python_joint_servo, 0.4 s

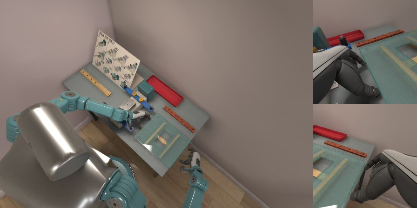R joints -35 58 29 110 84 -40 14, 384 -424 83, 11 50 -86, 98 -21 1, 47, tips 15 4 125, 15 89 125, 6 43 75. L joints 56 14 -85 93 20 -48 89, 451 -110 31, -10 -50 -86, -98 21 0, 47, tips 15 -4 125, 15 -89 126, 6 -43 74. Torso joints 318. Base. Camera 109 -297 1120, 42 16 -90, 48 -87 7
right.servo_j([-0.605, 1.004, 0.502, 1.927, 1.462, -0.697, 0.245])
right.gripper.move(0.047)
right.move_thumb(0.015, 0.004, 0.125)
right.move_index(0.015, 0.089, 0.125)
right.move_middle(0.006, 0.043, 0.075)
left.servo_j([0.981, 0.251, -1.478, 1.616, 0.350, -0.846, 1.551])
left.gripper.move(0.047)
left.move_thumb(0.015, -0.004, 0.125)
left.move_index(0.015, -0.089, 0.126)
left.move_middle(0.006, -0.043, 0.074)
torso.move(0.318)
base.move(0.000, 0.000, 0.000)

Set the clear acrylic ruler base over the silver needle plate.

right.servo_j([-0.598, 1.008, 0.486, 1.920, 1.455, -0.693, 0.248])
left.servo_j([0.983, 0.250, -1.478, 1.615, 0.357, -0.848, 1.549])
left.move_middle(0.006, -0.043, 0.073)
